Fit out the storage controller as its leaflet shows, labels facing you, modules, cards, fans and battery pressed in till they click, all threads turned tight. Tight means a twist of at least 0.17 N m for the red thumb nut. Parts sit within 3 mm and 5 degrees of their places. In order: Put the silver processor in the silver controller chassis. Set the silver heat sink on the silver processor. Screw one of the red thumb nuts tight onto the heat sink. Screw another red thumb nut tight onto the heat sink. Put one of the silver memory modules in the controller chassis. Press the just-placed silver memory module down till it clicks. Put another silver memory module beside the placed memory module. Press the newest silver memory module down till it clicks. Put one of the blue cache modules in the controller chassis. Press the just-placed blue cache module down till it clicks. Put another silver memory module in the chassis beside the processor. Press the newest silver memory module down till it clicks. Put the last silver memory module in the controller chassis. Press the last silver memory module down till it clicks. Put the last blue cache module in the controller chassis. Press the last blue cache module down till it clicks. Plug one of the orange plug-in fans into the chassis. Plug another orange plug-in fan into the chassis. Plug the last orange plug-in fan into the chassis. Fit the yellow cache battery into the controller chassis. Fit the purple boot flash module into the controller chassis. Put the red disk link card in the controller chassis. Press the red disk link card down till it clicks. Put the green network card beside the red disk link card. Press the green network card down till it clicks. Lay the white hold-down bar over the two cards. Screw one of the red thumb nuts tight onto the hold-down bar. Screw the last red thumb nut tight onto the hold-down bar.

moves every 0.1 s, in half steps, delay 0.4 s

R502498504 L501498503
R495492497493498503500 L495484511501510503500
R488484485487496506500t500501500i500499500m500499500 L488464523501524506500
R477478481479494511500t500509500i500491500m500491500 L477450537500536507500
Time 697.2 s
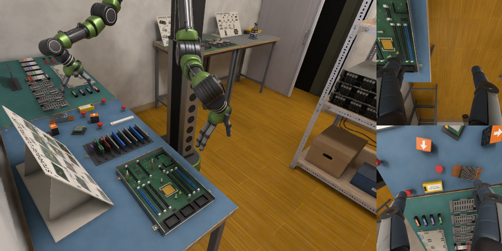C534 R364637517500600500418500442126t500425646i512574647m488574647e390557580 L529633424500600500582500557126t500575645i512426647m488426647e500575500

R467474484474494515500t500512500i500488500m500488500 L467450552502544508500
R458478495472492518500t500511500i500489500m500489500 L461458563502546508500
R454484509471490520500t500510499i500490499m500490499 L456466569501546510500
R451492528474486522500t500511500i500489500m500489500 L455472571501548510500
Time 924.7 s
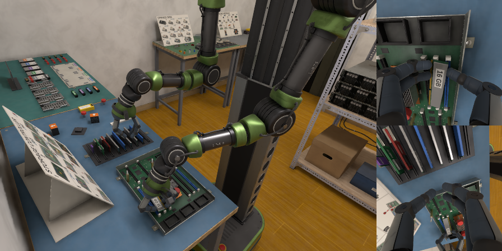C534 R442644440505600504591494541012t500485646i512514647m488514647e523596500 L481671373510600502417509446025t500521629i512479630m488479630e571594408

hold
L502498501
L502496501
L502494501
L502492501
L502490501
L502486501
L502482501
L502480501
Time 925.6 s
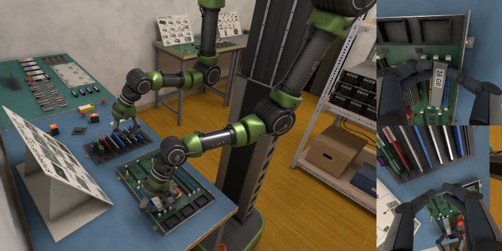C534 R442644440505600504591494541012t500485646i512514647m488514647e523596500 L481670373510600502417509446024t500520629i512479631m488479631e571594408

L503484499
hold
hold
hold
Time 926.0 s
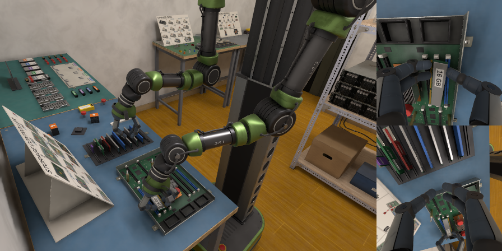C534 R442644440505600504591494541012t500485646i512514647m488514647e523596500 L481668373510600502417509446024t500520629i512479631m488479631e571594408

L502498501
hold
hold
L502494501
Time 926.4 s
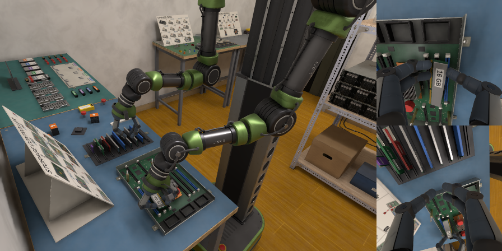C534 R442644440505600504591494541012t500485646i512514647m488514647e523596500 L481667373510600502417509446024t500520629i512479631m488479631e572594408

R503498499t500499500i500501500m500501500 L502488501
R502494497501500498500 L502482501
R504490490503500495500 L502474501499502502500t500497499i500506498
R505484484505500489500m500501500 L503468502497502505500
R508480479507500481500 L504462505496502510500
R511474471509500478500 L505458508495504511500
R515470462513498472500 L504454509495504516500
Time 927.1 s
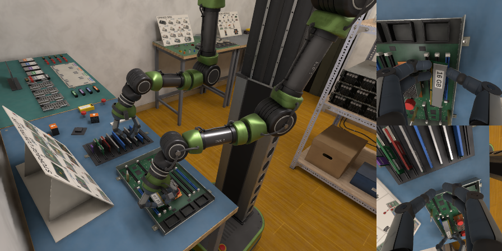C534 R443644440505600504591494541013t500485646i512514647m488514647e522596499 L481665373510600502417509446024t500520629i512479631m488479631e572594408

R518466452513498468500 L505452510493506519500
R522464446514498466500 L508450514492506521500
R527466439515498462500 L508452517491506522500
R531468432516498460500 L509454520491506525500
